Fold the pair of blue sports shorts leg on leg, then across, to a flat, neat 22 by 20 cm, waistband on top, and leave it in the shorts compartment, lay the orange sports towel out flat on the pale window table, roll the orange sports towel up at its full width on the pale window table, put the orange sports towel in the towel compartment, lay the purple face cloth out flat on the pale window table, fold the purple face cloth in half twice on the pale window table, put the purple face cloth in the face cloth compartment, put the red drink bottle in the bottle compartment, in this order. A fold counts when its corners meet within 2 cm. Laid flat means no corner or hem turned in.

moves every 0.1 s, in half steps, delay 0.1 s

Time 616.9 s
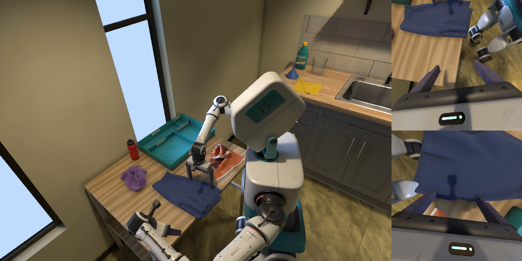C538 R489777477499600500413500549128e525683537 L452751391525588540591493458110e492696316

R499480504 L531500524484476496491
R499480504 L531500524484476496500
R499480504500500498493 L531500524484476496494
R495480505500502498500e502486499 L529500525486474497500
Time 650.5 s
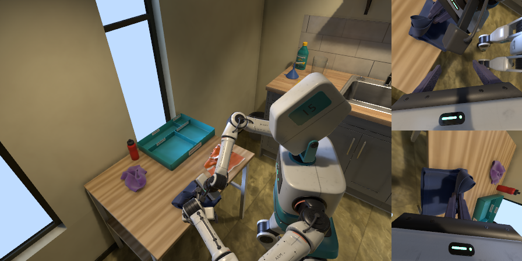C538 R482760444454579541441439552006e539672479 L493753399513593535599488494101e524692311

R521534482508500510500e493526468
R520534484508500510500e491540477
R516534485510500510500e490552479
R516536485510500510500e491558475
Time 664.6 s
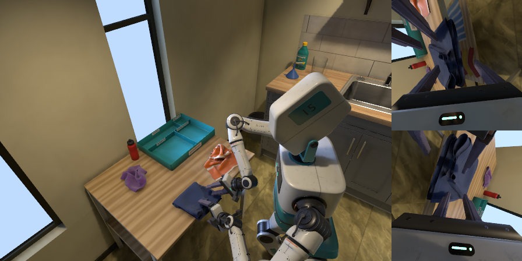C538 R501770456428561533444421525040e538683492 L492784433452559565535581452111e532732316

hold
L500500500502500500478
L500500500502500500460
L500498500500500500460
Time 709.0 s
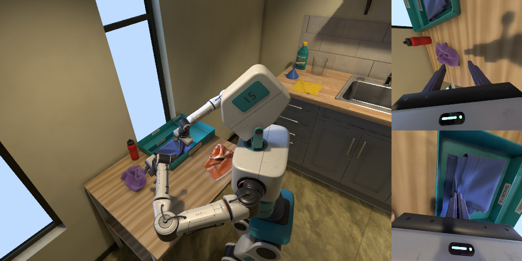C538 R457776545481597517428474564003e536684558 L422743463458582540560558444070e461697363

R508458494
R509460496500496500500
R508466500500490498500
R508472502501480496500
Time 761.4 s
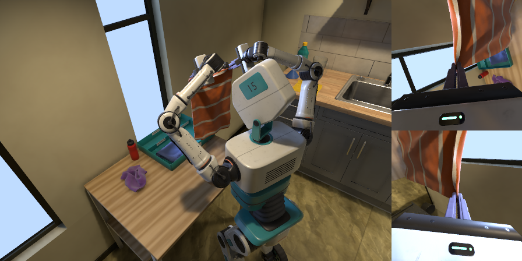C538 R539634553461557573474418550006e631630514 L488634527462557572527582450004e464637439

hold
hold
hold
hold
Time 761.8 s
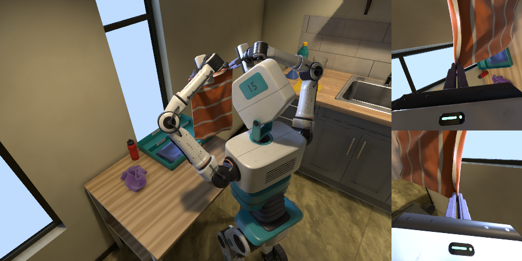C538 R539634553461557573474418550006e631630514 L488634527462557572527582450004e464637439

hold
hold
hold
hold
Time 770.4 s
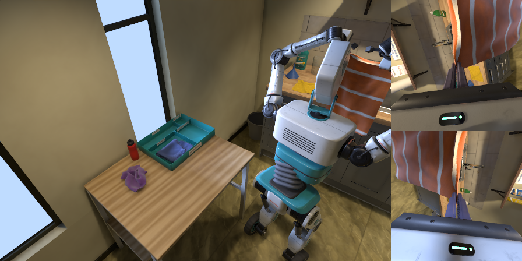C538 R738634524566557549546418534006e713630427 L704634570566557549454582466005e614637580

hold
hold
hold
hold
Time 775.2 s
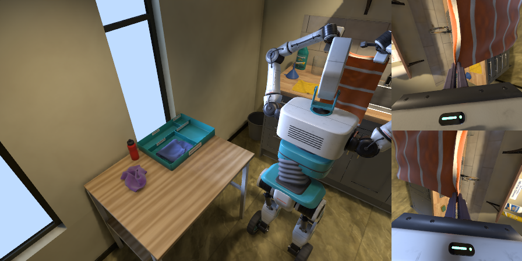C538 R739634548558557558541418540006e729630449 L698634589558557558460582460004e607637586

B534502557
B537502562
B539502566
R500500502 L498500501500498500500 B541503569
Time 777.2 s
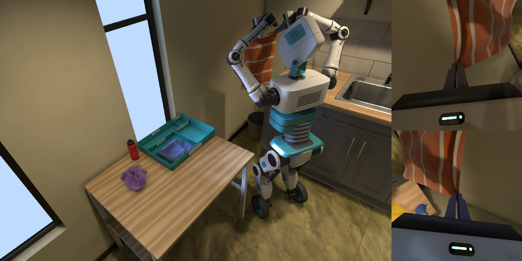C538 R635634697470557576479418554006e723630647 L582634676470557576521582447004e548637592

B538502565
L500500498 B536502561
B533502556
L500500500 B530501551
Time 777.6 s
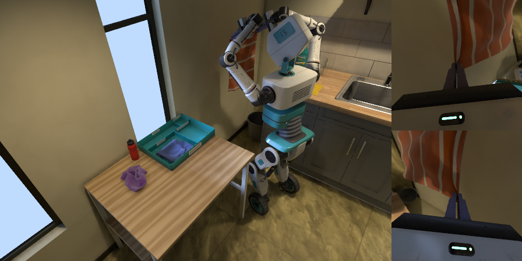C538 R603634706455557568469418548006e698630676 L555634675455557569531582452004e539637586

B528501547
B525501542
R502500500 B521501536
B518500530
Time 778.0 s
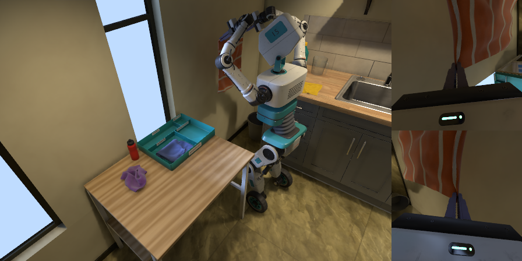C538 R578634709445557561462418543006e677630692 L535634671445557561538582457004e533637580

L504498499 B514500524
B511500518
R504498501 L502500500 B507500512
B504500506
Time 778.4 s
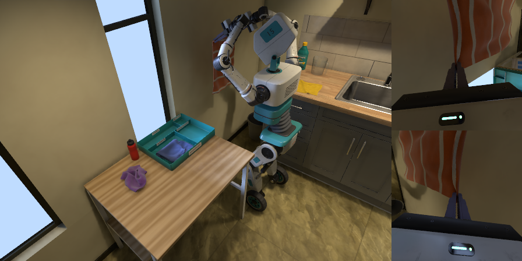C538 R566634709441557556459418540006e666630700 L526634667441557557541582460004e530637577

B502500506
B505500516
R498500500500502500500 B510500531
R494502499 L494500499500500498500 B516501546
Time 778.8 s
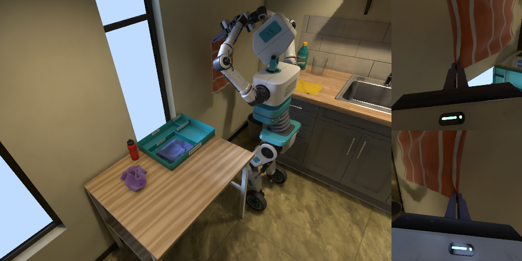C538 R562634708439557554458418539006e662630703 L523634665439557555542582462004e530637575

B519501558
R496500499 B522501565
R499500498 L500500498 B523501568
B522501568
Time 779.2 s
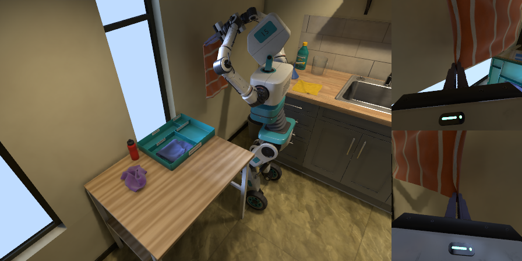C538 R542634701432557546453418533006e638630711 L510634653432557546548582468004e530637563

R498500500502498500500 B520502564
B518501555
B515501544
R503500503 B510500530
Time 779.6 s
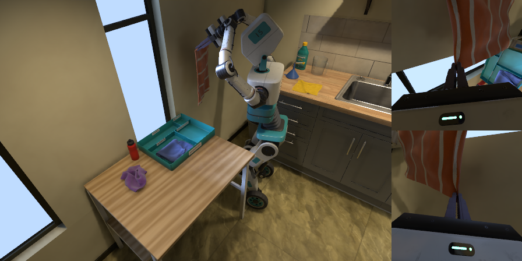C538 R514634685423557530447418520006e610630716 L494634631424557530553582479004e533637550

L501500502 B504500514
R506498501 L503498503
hold
hold
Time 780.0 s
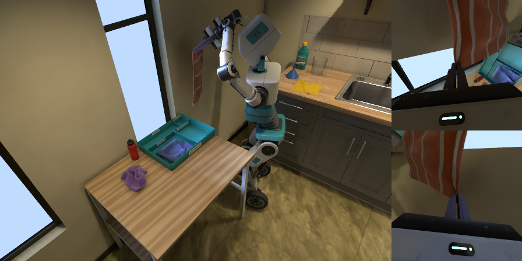C538 R508634680422557525446418517006e602630716 L490634625422557525555582482004e534637546

hold
hold
hold
hold
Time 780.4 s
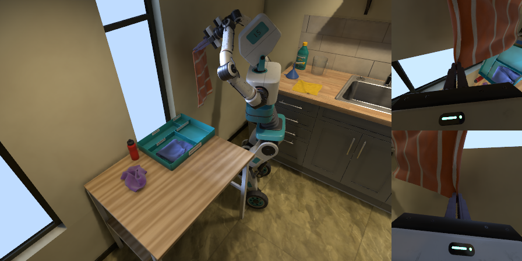C538 R509634680422557525446418517006e602630716 L491634626422557525555582482004e534637547

hold
hold
hold
hold
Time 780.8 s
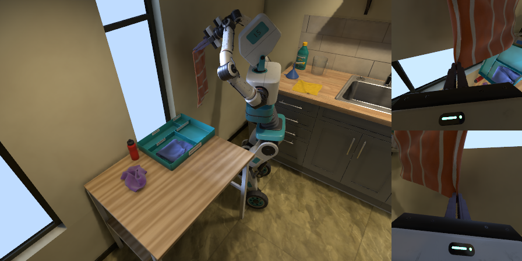C538 R509634680422557525446418517006e602630716 L491634626422557525555582482004e534637546

hold
hold
hold
hold
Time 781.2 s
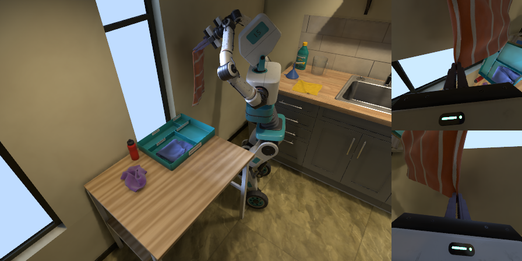C538 R509634681422557525446418517006e602630716 L491634626422557525555582482004e534637546

hold
hold
hold
hold
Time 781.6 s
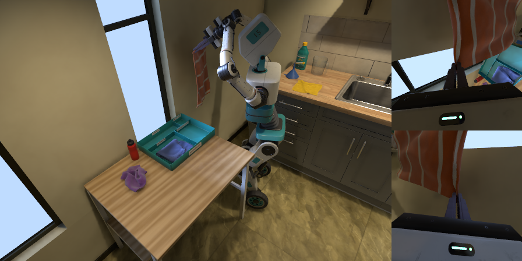C538 R509634680422557525446418517006e602630716 L491634626422557525555582482004e534637546

hold
hold
hold
hold
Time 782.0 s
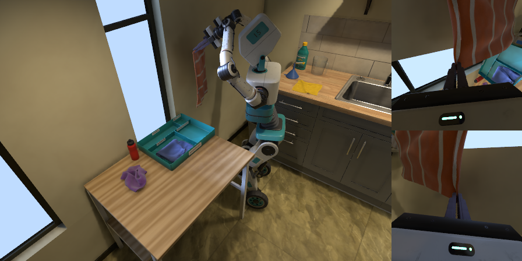C538 R509634680422557525446418517006e602630716 L491634626422557525555582482004e534637546

hold
hold
hold
hold
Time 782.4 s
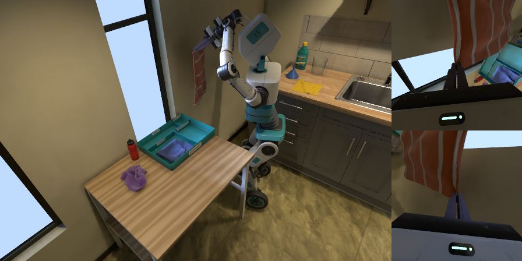C538 R509634680422557525446418517006e602630716 L491634626422557525555582482004e534637546

hold
hold
hold
hold
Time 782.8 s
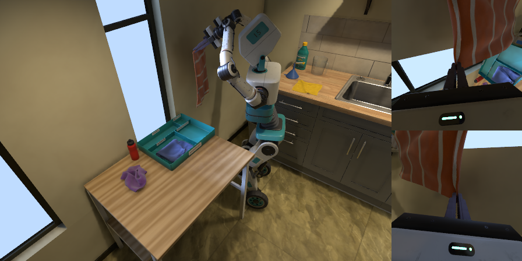C538 R509634680422557525446418517006e602630716 L491634626422557525555582482004e534637546

hold
hold
hold
hold
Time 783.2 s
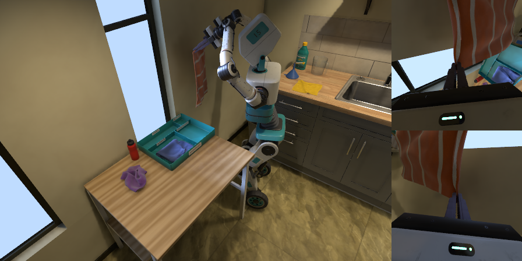C538 R509634680422557525446418517006e602630716 L491634626422557525555582482004e534637546

hold
hold
hold
hold
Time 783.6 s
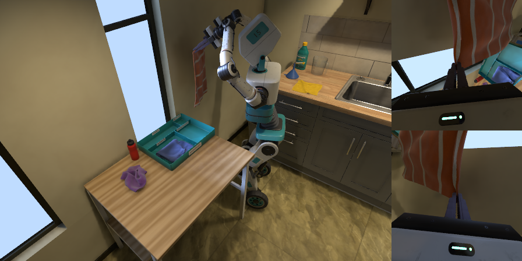C538 R509634680422557525446418517006e602630716 L491634626422557525555582482004e534637546

hold
hold
hold
hold
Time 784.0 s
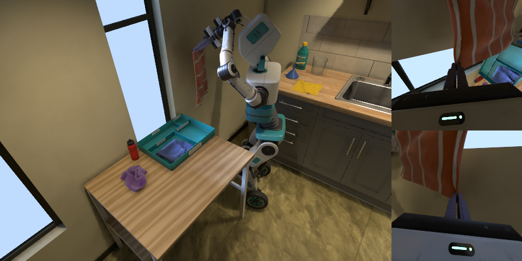C538 R509634680422557525446418517006e602630716 L491634626422557525555582482004e534637546

hold
B500500501
B501500509
B504500524
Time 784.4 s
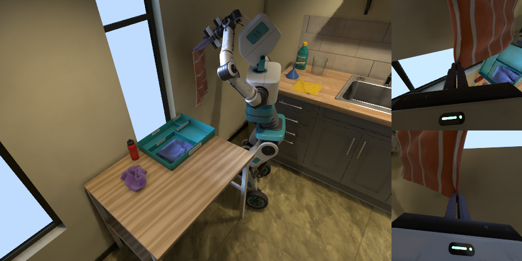C538 R509634680422557525446418517006e602630716 L491634625422557525555582482004e534637546

R499500498 L499500498 B507500540
B509501552
B510501561
R499500498 L501500496 B511501567
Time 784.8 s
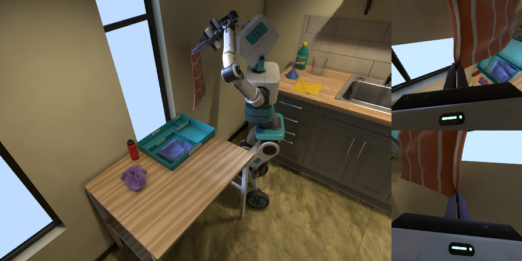C538 R499634669419557516444418511006e588630715 L488634612420557516556582489004e540637539

R500500498 B511500568
B511500565
B510500559
B508501549
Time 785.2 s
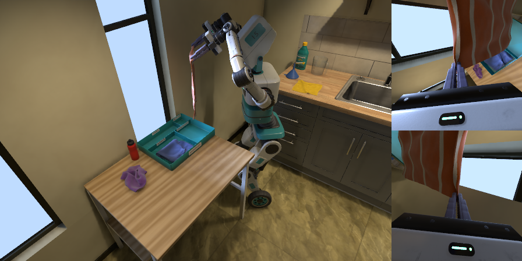C538 R486634645418557499443418500006e564630709 L486634587418557500557582500004e553637526

B506501536
L501500502 B503500521
R501498504
L501498506 B500500501
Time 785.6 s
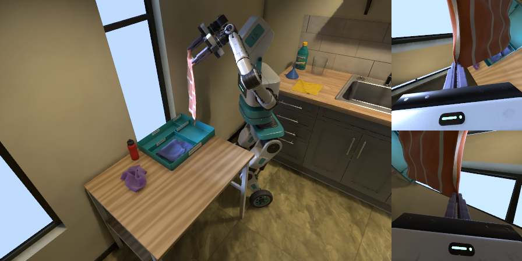C538 R481634630419557490443418493006e550630703 L488634573419557490557582507004e561637520

B501500501
L499500498 B501500504
B501500506
B501500507
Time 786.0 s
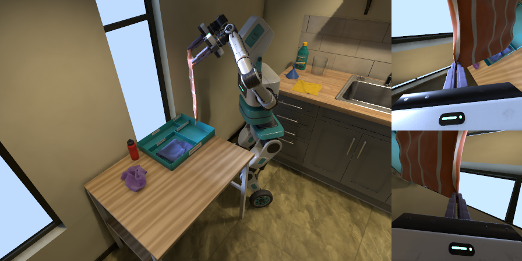C538 R481634630419557489444418493006e550630703 L488634573419557489557582507004e561637520

B501500508
B502500510
B502500511
B502500512
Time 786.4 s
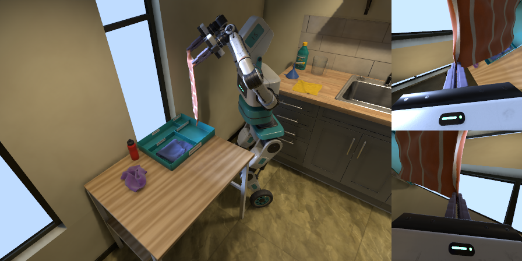C538 R480634627419557487444418491006e547630701 L489634570419557487557582509004e563637519

B502500513
B502500514
B503500515
B503500516
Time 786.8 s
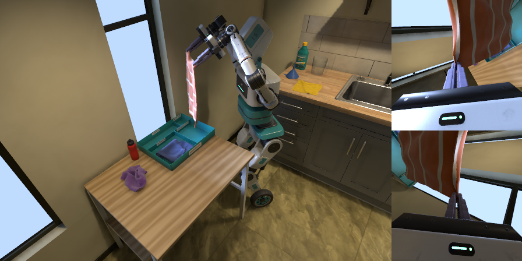C538 R479634622419557484444418489006e543630699 L490634565420557484556582511004e566637517

B503500516
B502500516
B503500517
B503500517
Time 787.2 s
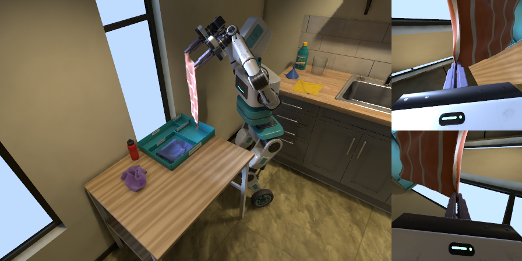C538 R477634615420557480445418486006e538630695 L491634559420557480556582514004e570637515

B503500517
B503500517
B503500517
B502500517
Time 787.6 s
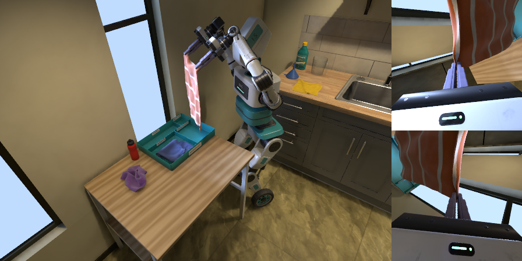C538 R476634608422557476446418483006e532630691 L493634553422557476555582517004e574637513

B502500517
B503500516
B503500515
B502500514
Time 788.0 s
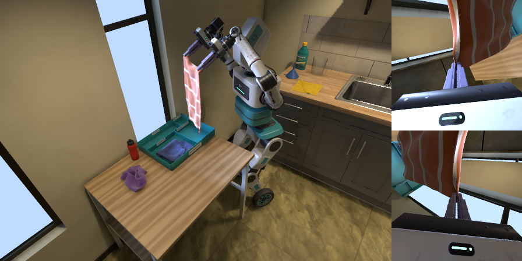C538 R476634602423557472447418480006e527630687 L496634547423557472554582520004e579637512

B502500513
B502500512
B502500511
B502500510
